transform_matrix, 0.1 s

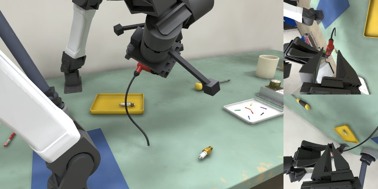R 297 -140 967, 16 81 -57, -64 -36 -68, 8. L 269 -76 977, -28 -68 -68, 49 51 -70, 44. Camera 107 -576 1124, 26 87 -41, 96 -29 0
right matrix: 0.750 -0.642 0.157 0.297 -0.474 -0.356 0.805 -0.140 -0.461 -0.679 -0.571 0.967; gripper: 0.008
left matrix: -0.824 0.494 -0.278 0.269 0.533 0.509 -0.675 -0.076 -0.192 -0.705 -0.683 0.977; gripper: 0.044

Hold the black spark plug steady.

right matrix: 0.714 -0.688 0.130 0.309 -0.511 -0.385 0.769 -0.141 -0.479 -0.615 -0.626 0.969; gripper: 0.004
left matrix: -0.829 0.492 -0.266 0.277 0.523 0.512 -0.681 -0.045 -0.199 -0.704 -0.682 0.993
